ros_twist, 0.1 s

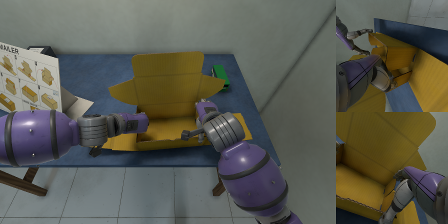R 466 -112 99, 19 -1 -98, 98 -3 19, 96, tips 15 -18 120, 21 112 121, 4 112 122, -12 113 119. L 497 114 79, 78 14 -61, 0 98 22, 0, tips 17 -37 124, 18 -49 125, 6 -45 63, -10 -43 56. Base. Head 0 52. Camera 136 0 583, 62 0 -79, 0 -100 0

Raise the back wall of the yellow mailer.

right_twist: {linear: {x: 0.000, y: 0.000, z: 0.000}, angular: {x: 0.00, y: 0.03, z: 0.01}}
right_gripper: {position: 0.096}
right_thumb: {thumb_x: 0.000, thumb_y: 0.000, thumb_z: 0.000}
right_index: {index_x: 0.000, index_y: 0.000, index_z: 0.000}
right_middle: {middle_x: 0.000, middle_y: 0.000, middle_z: 0.000}
right_ring: {ring_x: 0.000, ring_y: 0.000, ring_z: 0.000}
left_twist: {linear: {x: 0.000, y: 0.000, z: 0.000}, angular: {x: 0.00, y: 0.00, z: 0.00}}
left_gripper: {position: 0.000}
left_thumb: {thumb_x: 0.000, thumb_y: 0.000, thumb_z: 0.000}
left_index: {index_x: 0.000, index_y: 0.000, index_z: 0.000}
left_middle: {middle_x: 0.000, middle_y: 0.000, middle_z: 0.000}
left_ring: {ring_x: 0.000, ring_y: 0.000, ring_z: 0.000}
cmd_vel: {linear: {x: 0.000, y: 0.000}, angular: {z: 0.00}}
head: {pan: 0.00, tilt: 0.00}
